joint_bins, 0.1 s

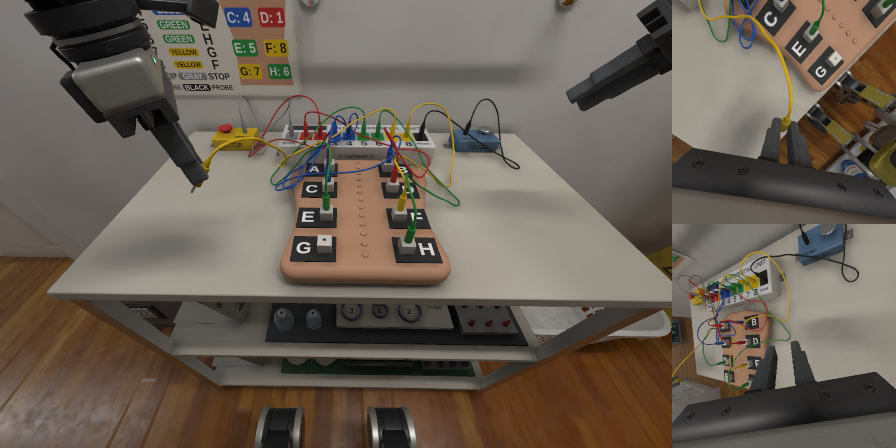R joints 123 68 -102 80 -60 82 12, 502 -362 219, 36 44 -82, 13 -90 -42, 20. L joints 128 51 -103 114 -61 88 0, 374 170 180, 6 -13 -99, -88 -47 0, 10. Torso joints 231. Base. Head 0 46. Camera 121 0 345, 70 0 -72, 0 -100 0

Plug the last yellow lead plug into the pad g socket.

128 128 128 128 128 128 128 47 125 129 133 135 126 113 132 1 128 128 128 128 128 128
